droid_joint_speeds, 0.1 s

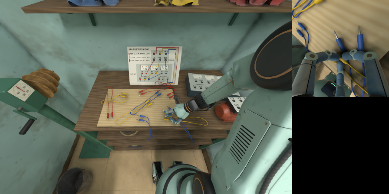R joints 13 19 134 58 40 30, 335 51 917, 6 52 -85, -7 -85 -52, 10, tips 0 -11 132, 13 6 133, -12 6 133. Torso joints 279. Base. Camera 46 209 1521, 60 0 -80, -1 -100 0

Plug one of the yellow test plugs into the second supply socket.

[0.00, 0.00, 0.00, 0.00, 0.00, 0.00, 1.00, 0.000, 0.000, 0.000, -0.012, -0.006, -0.012, 0.010, -0.017, -0.007, 0.000, 0.000, 0.000, 0.00]
